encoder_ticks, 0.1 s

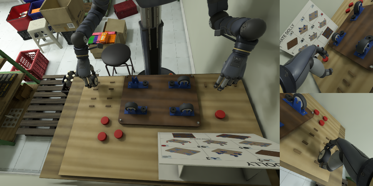R joints -40 14 40 126 37 -61 -5, 264 -457 920, 0 0 -100, 96 -29 0, 55, tips 15 11 125, 24 82 125, 6 82 125, -10 40 58, -21 40 52. L joints 20 12 -13 105 33 -87 -21, 526 129 993, 0 0 -100, -73 69 0, 46, tips 16 -16 124, 24 -77 126, 6 -78 126, -10 -40 66, -21 -39 60. Torso joints 842. Camera 801 -253 1548, -51 4 -86, 25 96 -11
1589,2205,2506,3485,2475,1355,1988,55,15,11,125,24,82,125,6,82,125,-10,40,58,-21,40,52,2271,2188,1903,3247,2429,1058,1805,46,16,-16,124,24,-77,126,6,-78,126,-10,-40,66,-21,-39,60,842

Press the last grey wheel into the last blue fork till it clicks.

1570,2249,2514,3533,2525,1318,1973,41,21,70,100,21,50,117,5,50,114,-10,41,57,-21,40,53,2272,2188,1902,3247,2429,1058,1804,46,16,-16,124,25,-78,125,6,-78,126,-10,-41,66,-21,-39,60,842
